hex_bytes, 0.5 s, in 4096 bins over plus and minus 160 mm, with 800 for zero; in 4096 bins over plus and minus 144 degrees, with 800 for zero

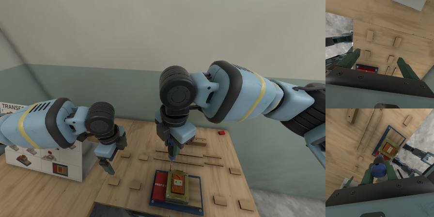R 29 320 214, 1 100 0, 59 -1 -81, 31. L -174 431 243, 0 100 0, 15 0 99, 106. Head 0 38. Camera 563, 0 62 79, 100 0 0

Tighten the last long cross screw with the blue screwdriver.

7F57F480A8067FE488FFF80080080080080080008A800800
